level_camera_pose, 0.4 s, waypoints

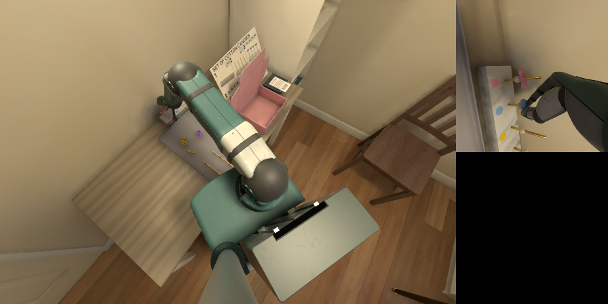R -330 855 690, 15 83 54, -97 1 26, 3, tips 16 32 125, 16 57 126, 6 44 68. Base. Head -30 66. Camera 943, 0 91 41, 100 0 0
R417714422515583554403501526003t500500500i500500500m500500500 B500500500 E500500

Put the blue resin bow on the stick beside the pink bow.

R417714422515583554403501526013t500492500i499509500m500500501
